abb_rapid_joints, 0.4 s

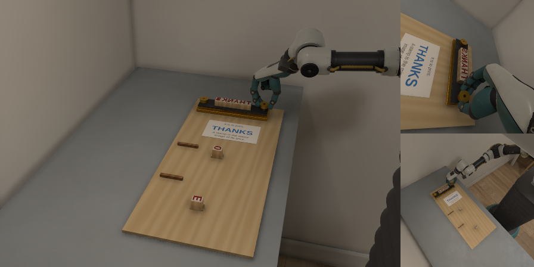R joints -7 54 94 35 -52 33, 427 -544 53, 0 0 -100, 93 -38 0, 19, tips 15 28 125, 24 62 126, 6 61 125, -10 42 60, -22 40 54. Torso joints 398. Base. Camera 335 596 654, 20 -82 -53, -97 -25 1
MoveAbsJ [-6.6,54.2,93.8,34.9,-52.3,32.5], vmax, fine, tool0;
g_MoveTo 19.0;
Set_thumb [14.5,27.8,124.5];
Set_index [23.8,62.2,125.5];
Set_middle [6.1,61.3,125.5];
Set_ring [-9.7,41.6,59.6];
Set_little [-21.7,40.5,54.3];
Set_torso [398.4];
Set_base [0.0,0.0,0.0];

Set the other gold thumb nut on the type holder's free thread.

MoveAbsJ [-7.3,55.8,95.1,35.6,-52.6,33.9], vmax, fine, tool0;
g_MoveTo 3.7;
Set_thumb [15.6,36.8,122.5];
Set_index [22.8,57.9,124.6];
Set_middle [6.3,59.5,124.6];
Set_ring [-9.6,41.2,60.5];
Set_little [-21.4,40.4,53.8];
Set_base [-0.1,-0.2,0.0];
